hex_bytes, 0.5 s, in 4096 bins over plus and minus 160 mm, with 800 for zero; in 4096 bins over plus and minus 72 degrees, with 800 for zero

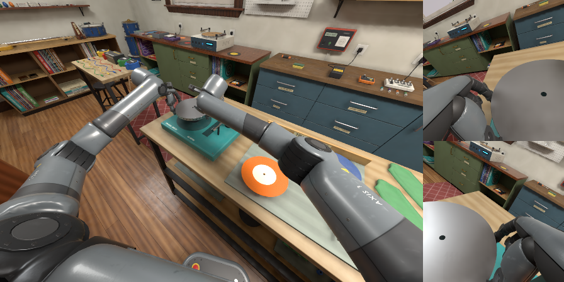R -7 408 598, -22 97 9, 37 0 93, 38, tips 12 8 123, 27 83 125, 6 44 73, -13 40 66. L -181 407 637, 24 97 -3, -11 0 -99, 37, tips 15 -10 124, 27 -83 125, 6 -44 73, -13 -40 65. Base. Camera 516, 0 72 70, 100 0 0

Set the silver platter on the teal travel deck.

8117FD8098098007FF9EB8008008008008008008008008008008008007EE80E7FF800800800A02800800800800800800800800800800800800800800800
